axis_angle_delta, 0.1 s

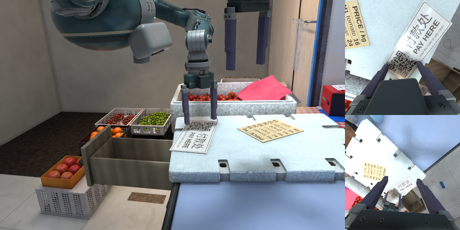R 395 -178 1137, 0 0 -100, -70 -72 0, 80. L 272 1 938, 3 -5 -100, -83 -56 0, 80. Camera 375 -784 1237, -22 91 -34, 97 22 -5

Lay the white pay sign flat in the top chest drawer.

right rotation: 0.00 0.00 -1.00 28.0
left position: 0.0 0.0 0.0
